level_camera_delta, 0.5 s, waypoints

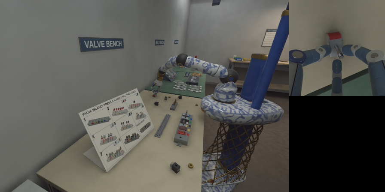R 125 508 1349, -20 96 19, -33 -25 91, 23, tips 0 -19 146, 17 9 146, -17 10 147. Base. Camera 565, 0 38 92, 100 -1 0

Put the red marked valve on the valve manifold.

R499503502479500477501t500500500i500500500m500500500 B500500500
